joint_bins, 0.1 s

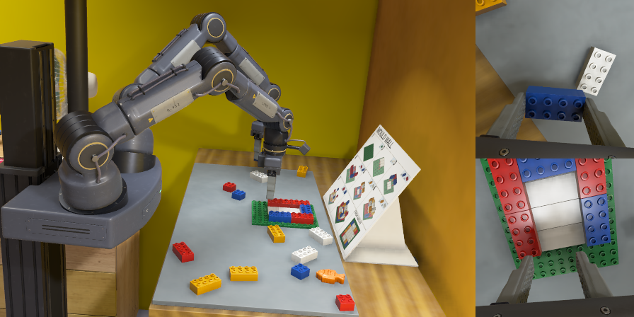R joints -38 74 4 60 -22 61 55, 486 172 81, 0 0 -100, -5 -100 0, 48. L joints 29 38 -11 82 -12 49 -61, 447 508 87, 0 0 -100, -52 -85 0, 63. Torso joints 549. Base. Camera 475 -1299 666, -6 95 -32, 99 9 7

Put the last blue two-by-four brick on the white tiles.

127 116 123 153 129 115 142 110 116 125 125 139 127 123 147 115 128 128 128 128
